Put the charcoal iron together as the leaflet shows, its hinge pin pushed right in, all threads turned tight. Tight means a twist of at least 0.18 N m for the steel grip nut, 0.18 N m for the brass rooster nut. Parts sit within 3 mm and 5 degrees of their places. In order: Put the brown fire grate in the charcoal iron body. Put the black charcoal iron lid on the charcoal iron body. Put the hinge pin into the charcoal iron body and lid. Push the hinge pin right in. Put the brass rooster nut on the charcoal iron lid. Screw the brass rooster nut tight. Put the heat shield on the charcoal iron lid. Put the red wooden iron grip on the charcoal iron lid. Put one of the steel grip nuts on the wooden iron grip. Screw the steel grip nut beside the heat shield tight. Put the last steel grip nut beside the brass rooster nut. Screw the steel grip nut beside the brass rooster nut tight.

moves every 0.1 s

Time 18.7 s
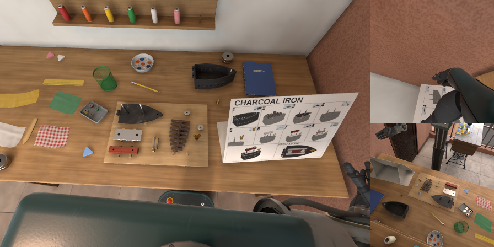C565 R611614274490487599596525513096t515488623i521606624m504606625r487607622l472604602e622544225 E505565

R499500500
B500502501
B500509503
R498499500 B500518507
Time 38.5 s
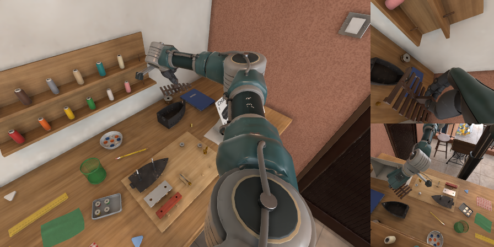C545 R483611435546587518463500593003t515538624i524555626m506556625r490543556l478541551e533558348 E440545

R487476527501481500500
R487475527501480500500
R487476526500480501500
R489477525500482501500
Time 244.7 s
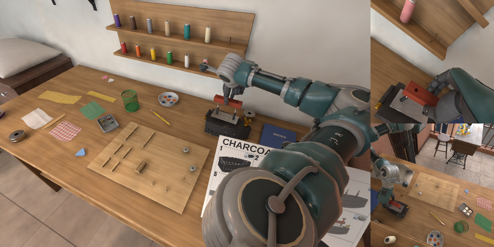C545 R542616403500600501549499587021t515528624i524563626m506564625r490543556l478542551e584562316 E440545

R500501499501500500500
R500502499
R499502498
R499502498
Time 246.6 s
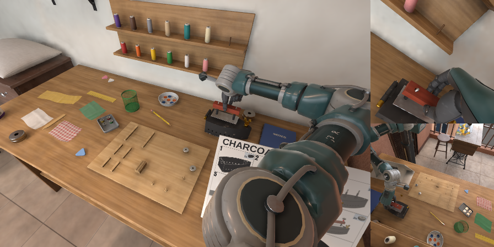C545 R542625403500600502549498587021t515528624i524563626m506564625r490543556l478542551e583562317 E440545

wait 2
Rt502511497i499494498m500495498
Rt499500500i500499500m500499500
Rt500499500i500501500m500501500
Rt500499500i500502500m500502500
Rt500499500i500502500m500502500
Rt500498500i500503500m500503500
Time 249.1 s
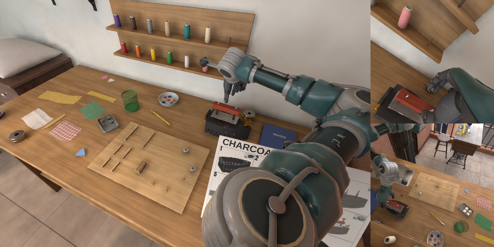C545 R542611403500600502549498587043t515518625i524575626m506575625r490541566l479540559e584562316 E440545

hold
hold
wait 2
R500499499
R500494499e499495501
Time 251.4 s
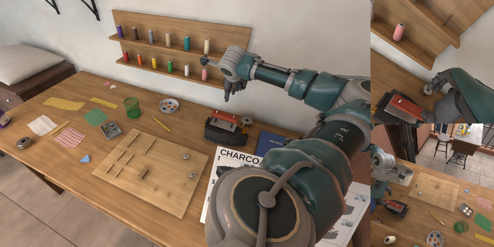C545 R542610403500600502549498587043t515518625i524575626m506575625r490541566l479540559e584554316 E440545

Re494468503
Re494479503
R500499499e494480503
Re495487503
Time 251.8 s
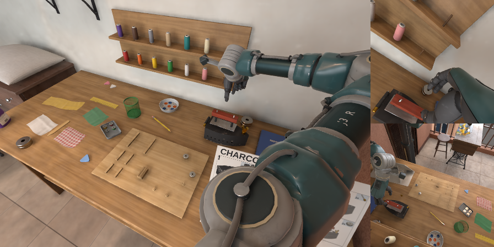C545 R542609403500600502549498587043t515518625i524575626m506575625r490541566l479540559e582542317 E440545

hold
hold
hold
R493501496500493500500t501502500i499498500m500499500
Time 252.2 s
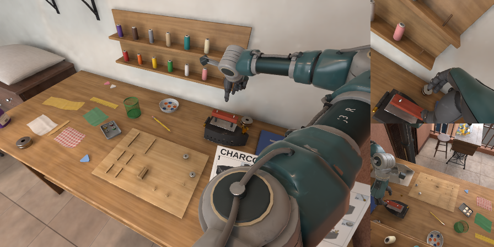C545 R542609403500600502549498587043t515518625i524575626m506575625r490541566l479540559e581541317 E440545

R487503493499486500500t501506499i499496499m500497499r500500499l500500499
R482504491499481500500t500502500i500498500m500498500r500499500l500499500
R481505491500481500500
R481505491500480500500
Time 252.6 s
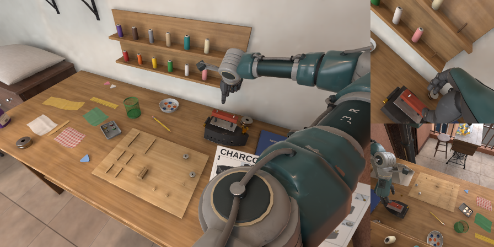C545 R537611401500600501531499595037t515521624i524573625m506573625r490540566l479539559e583540315 E440545

R482505491500480500500
R483505491500480501500r500501500
R483505490500480501500
R483505490499480501500e502503498
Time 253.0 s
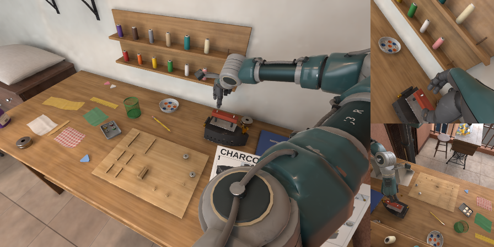C545 R529613397499600502500498600038t515520625i524573626m506573625r490540566l479539559e584539313 E440545

R483505490499480500500
R483504490500480500500
R484505489500480500500
R484505489500480501500
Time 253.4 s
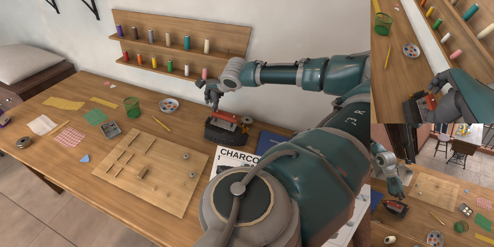C545 R523615393499600501472499596038t515520625i524573626m506573625r490540566l479539559e584539312 E440545

R485505489500481501500
R485504489499481500500
R486504489499480500500
R486505489500480500500
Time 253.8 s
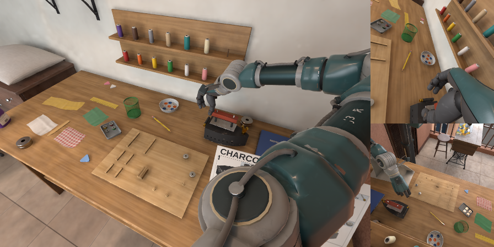C545 R517617390499600500450499587038t515520625i524573626m506573625r490540566l479539559e583539313 E440545

R487505488500480501500
R487505487499480500500
R488505487499479500500
R488505487500479500500
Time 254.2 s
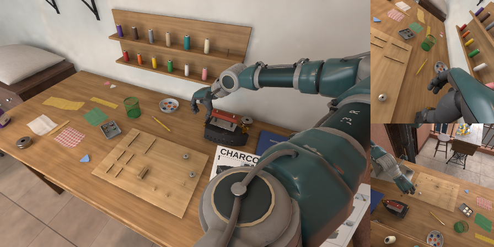C545 R512619385499600500426499567038t515520625i524573626m506573625r490540566l479539559e584542314 E440545

R489505487500480500500
R490504487500480500500
R490504486500480500500
R491504486500480501500
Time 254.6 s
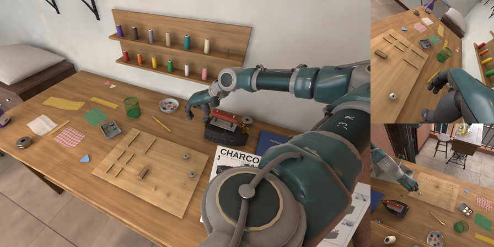C545 R508621380499600500410499544038t515520625i524573626m506573625r490540566l479539559e584547315 E440545

R492505486500480500500
R493505486500480500500
R493504485500480500500e496514507
R494504485499480500500e496514507
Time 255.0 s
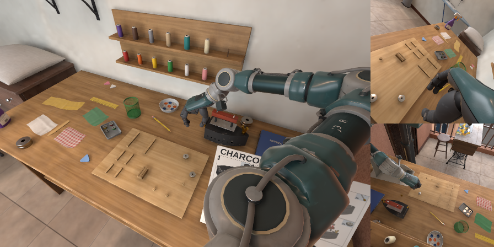C545 R505624375499600500402499518038t515520625i524573626m506573625r490540566l479539559e583552316 E440545

R494504485499480500500
R495505485500480500500
R495505484500480500500
R497505484500480500500
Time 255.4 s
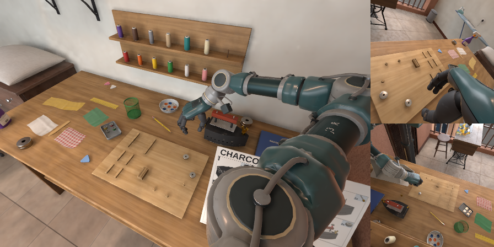C545 R504626370499600500400499493038t515520625i524573626m506573625r490540566l479539559e582556319 E440545

R497504484500480500500
R498504484500480500500
R498504483500480500500
R499505484500481500500
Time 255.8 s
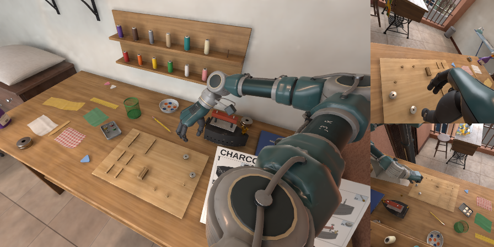C545 R503628364500600500406500465038t515520625i524573626m506573625r490540566l479539559e580557321 E440545

R499505483499481500500
R499504483499480500500
R499504483500480500500
R500505483500480500500
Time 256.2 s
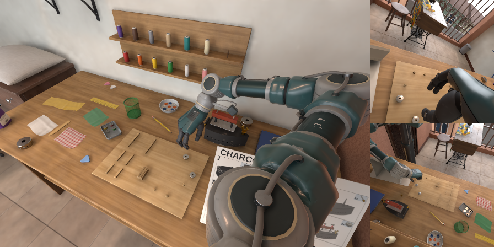C545 R502631356499600500421499438038t515520625i524573626m506573625r490540566l479539559e577557324 E440545

R501505482500480499500
R501505482500480500500
R501508483500481500500e493504507
R501519483500481500500
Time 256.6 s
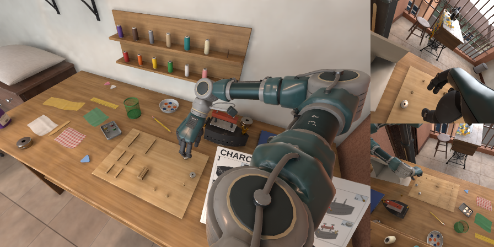C545 R503633350500600500439500421038t515520625i524573626m506573625r490540566l479539559e575557327 E440545

R501531485500483500500
R501539489500488500500
R501540494500494500500
R500527497
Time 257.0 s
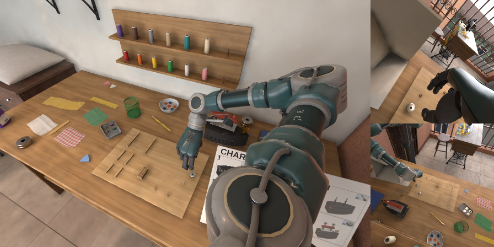C545 R503645346500600500456500410038t515520625i524573626m506573625r490540566l479539559e569557332 E440545

R500510498
R500500498500500500500
hold
hold
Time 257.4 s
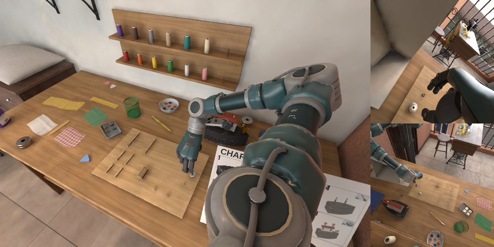C545 R503650345500600500457500410038t515520625i524573626m506573625r490540566l479539559e567558333 E440545

R500510499
R500519499
R500516499
hold
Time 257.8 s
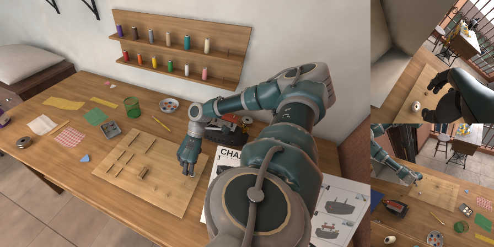C545 R503655345500600500457500410038t515520625i524573626m506573625r490540566l479539559e565558335 E440545

hold
hold
hold
R501506500
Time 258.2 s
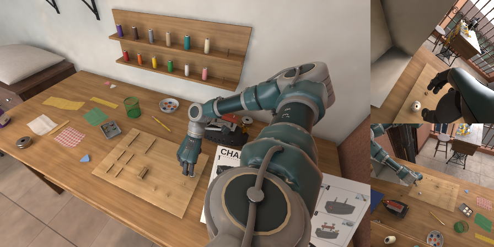C545 R503655346500600500457500410038t515520625i524573626m506573625r490540566l479539559e565558335 E440545

R502514502
R503522503500499500500
R503525503
R502526501
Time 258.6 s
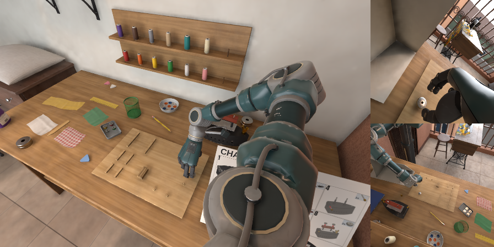C545 R504663347500600500458500409038t515520625i524573626m506573625r490540566l479539559e560559338 E440545

R501523499
R500516498
R500509499
R500504499
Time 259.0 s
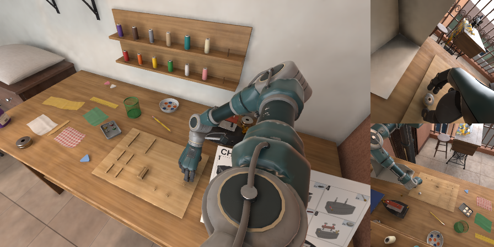C545 R504670347500600500458500409038t515520625i524573626m506573625r490540566l479539559e555561341 E440545

hold
hold
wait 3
R501498498
hold
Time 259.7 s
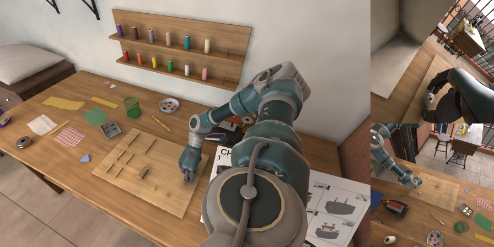C545 R504671347500600500458500409038t515520625i524573626m506573625r490540566l479539559e555561341 E440545

hold
hold
R500500499t500503500i500496500m500497500
Rt500509500i500490500m500491500
Rt500507500i500493500m500494500
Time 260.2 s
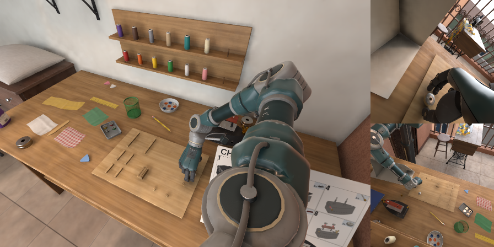C545 R505671347500600500458500409035t515521625i524571626m506572625r490540566l479539559e555561341 E440545

Rt501506499i499496499m500497499r500500499
Rt500501500i500496500m500498500r500499500
Rt500504500i500496500m500495500r500499500
Rm500496500
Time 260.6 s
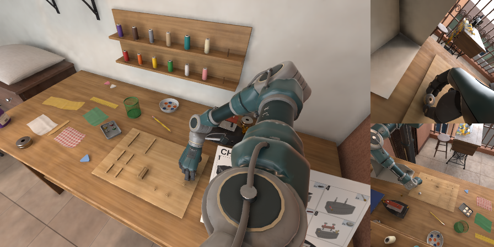C545 R505671347500600500458500409022t515528625i524563626m506565625r490540566l479539559e555561341 E440545

Rt500502499m500499499r500501500
Rt501508497i499495498m500498498r500501498l500501499
Rt501514496i499493498m500495498r500500497l501500497
Rt501516495i499492497m500493497r500500497l501501497
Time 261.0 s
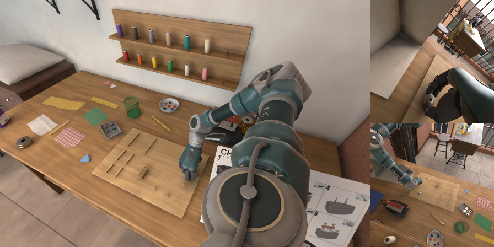C545 R505671347500600500458500409019t515529624i524562626m506565625r490540565l479539558e555561341 E440545

Rr500500497
Rt502514496i498491497r500500497l501501498
Rm499493498r500500497l500500498
Ri498492498r500500497l500500498
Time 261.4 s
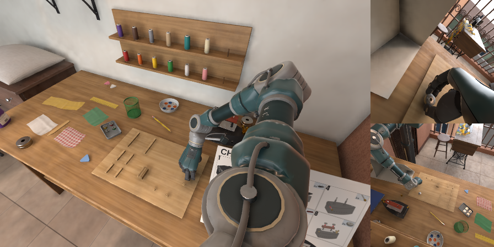C545 R505671347500600500458500409018t515530624i524562625m507564625r490540561l479540556e555561341 E440545

R500496499
R500493499r500501497l500501498
R500489499
R500485499
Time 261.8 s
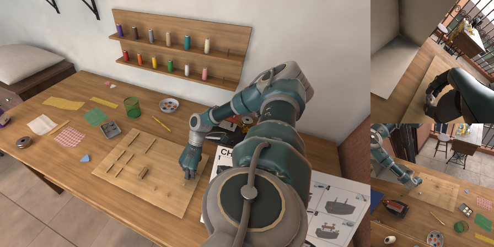C545 R505669347500600500458500409018t515530624i524562626m506564625r490541558l479540553e556561340 E440545

R499476501501500501500r500501498l500501498
R495469505502500501500
R488464513505501502500
R481463521507501503500r499502499
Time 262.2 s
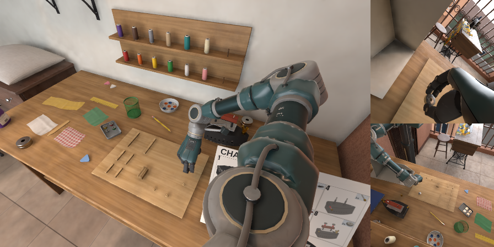C545 R502657350498600503457502410018t515530624i524562626m506564625r490542556l478542551e562558337 E440545

R476464527509502504500
R474466530510502504500
R473466531511502505500
R472466532511501505500
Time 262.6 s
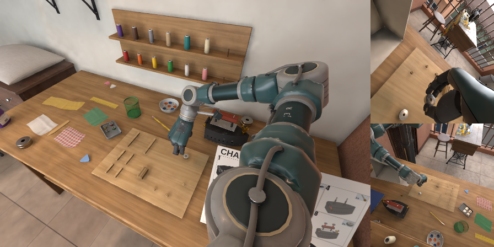C545 R492643362492598517455511412018t515530624i524562626m506564625r490543556l478542551e563558336 E440545

R472466531511501505500
R472466531511502505500
R473466531511502505500
R473466531511502505500
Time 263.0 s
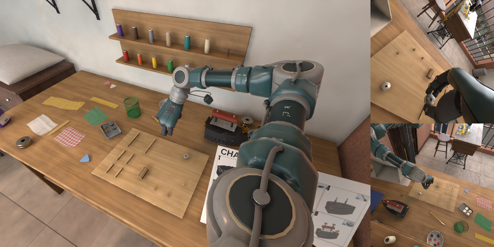C545 R480629376486594531452521415018t515530624i524562626m506564625r490543556l478542551e560558338 E440545

R473466531511502505500
R472466530511502505500
R474468528510501504500
R477471526510501504500
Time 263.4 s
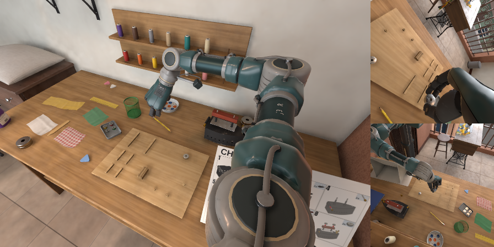C545 R469616389481588544448529420018t515530624i524562626m506564625r490543556l478542551e553558342 E440545

R481475521508501504500
R486481516506501503500
R492488508
R497495502
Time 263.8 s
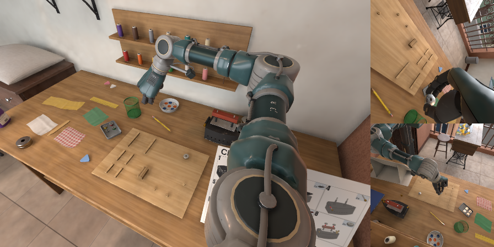C545 R463608397478583551446534423018t515530624i524562626m506564625r490543556l478542551e548557344 E440545

R500498498501500500500
R501499498
hold
B501501497
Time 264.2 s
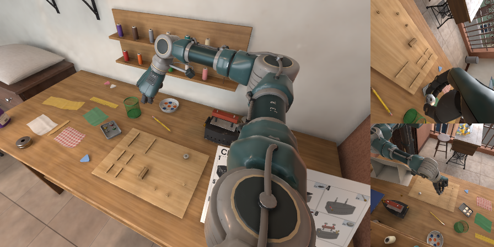C545 R463608397478583552446534423018t515530624i524562626m506564625r490543556l478542551e548557344 E440545

B505504488
B511508473
B517513458
B521516446
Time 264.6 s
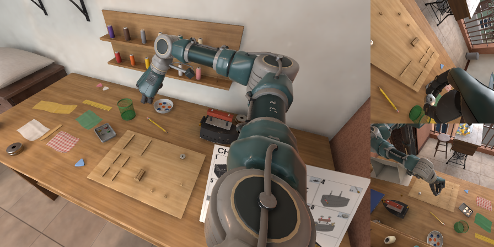C545 R463608397479583552446534423018t515530624i524562626m506564625r490543556l478542551e548557344 E440545

R500499498 B525519436
B529521428
B532523422
B532523420
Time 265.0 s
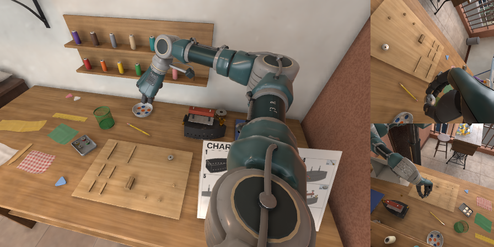C545 R463608397478583552446534423018t515530624i524562626m506564625r490543556l478542551e548557344 E440545

B532523420
B531522424
B528520429
Rt500514496i498491497 B524518438
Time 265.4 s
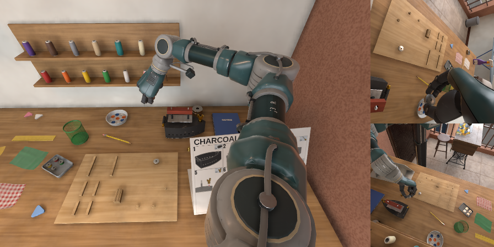C545 R463608397478583552446534423018t515530624i524562626m506564625r490543556l478542551e549557344 E440545

B520515449
B515511462
B509507476
hold
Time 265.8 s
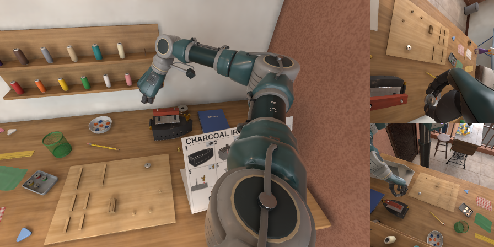C545 R463608397478583552446534423018t514530624i523562626m506564625r490543556l478542551e549557344 E440545

hold
hold
hold
hold
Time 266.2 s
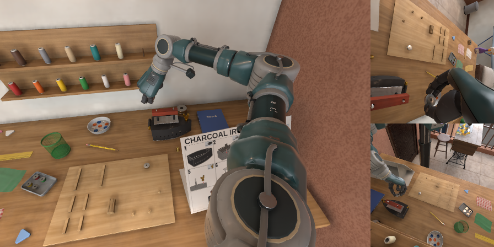C545 R463608397478583552446534423018t514530624i523561626m506564625r490543556l478542551e548557344 E440545

Rt503514496
R500499500499501500500
R501499504498504499500
R500499509495507498500
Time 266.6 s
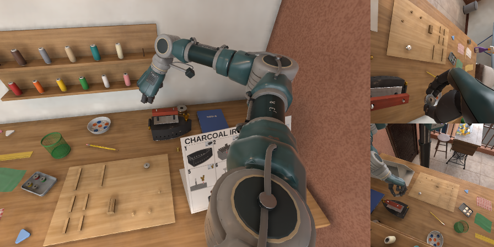C545 R463608398480584551445533424018t515530624i523562626m506564625r490543556l478542551e547557344 E440545

R499499513493510497500
R497500516490513497500
R497502517488516497500
R498505517486517497500
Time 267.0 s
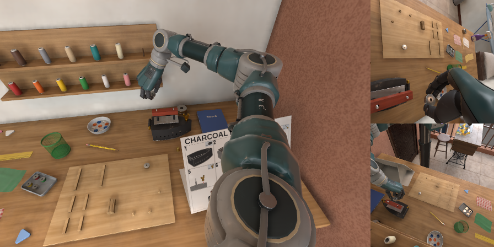C545 R463609404491591541433526430018t515530624i523562626m506564625r490543556l478542551e539557347 E440545

R498508515485519498500
R498512512485520499500
R499516509484520500500
R500519506484520501500e472530502
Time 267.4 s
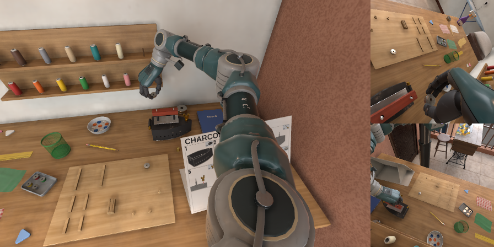C545 R462613409501597524419515444018t515530624i523562626m506564625r490543556l478542551e527559349 E440545

R500522502485520502500
R503525498486519503500
R504520498489514503500
R501508498495507502500
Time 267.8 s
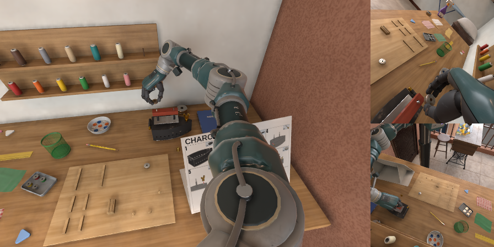C545 R463623410500600501406501466018t515530624i523562626m506564625r490543556l478542551e523568349 E440545

hold
hold
R501498497
hold
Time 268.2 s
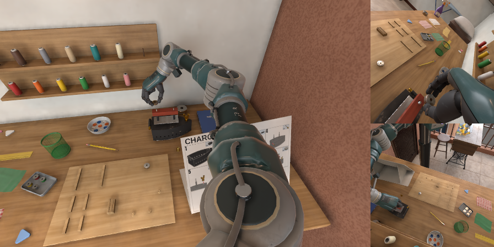C545 R462624409500600500405500468018t515530624i523562626m506564625r490543556l478542551e523569349 E440545

hold
R501501497
R501505495
R502509494
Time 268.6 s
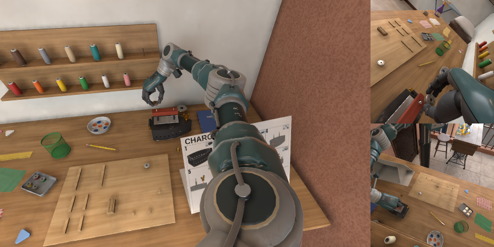C545 R463625409500600500405500468018t515530624i523562626m506564625r490543556l478542551e523569349 E440545

R503511495
R502509496
R501506497
R500504497
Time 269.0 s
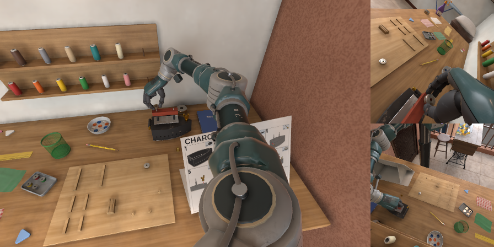C545 R463629408500600500405500468018t515530624i523562626m506564625r490543556l478542551e524571349 E440545

R500503498
R500502498
R501502498
R501502497
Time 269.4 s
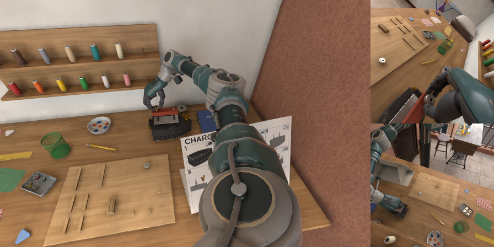C545 R463630408500600500405500468018t515530624i523562626m506564625r490543556l478542551e524571349 E440545

R501502497t501514496i499491497
R500501497
hold
hold
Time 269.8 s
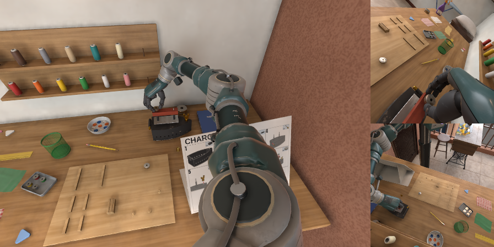C545 R463631408500600500405500468018t514530624i524561625m506564625r490543556l478542551e524572348 E440545

R501499498
hold
hold
R501499497t501509498i499494498m501495498
